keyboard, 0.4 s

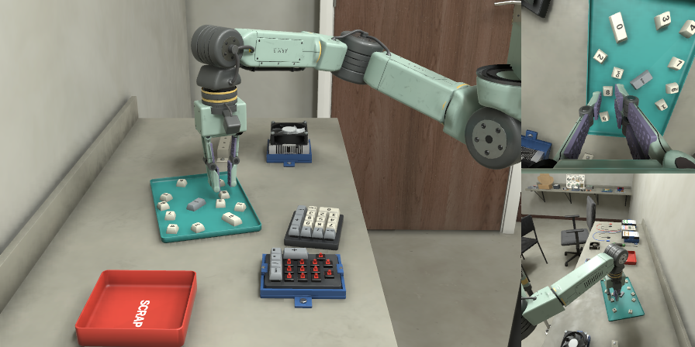R -76 455 1054, 0 100 0, -94 0 -33, 22. Base. Camera 498, 0 39 92, 100 1 0

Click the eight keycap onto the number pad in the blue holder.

> d1 f12
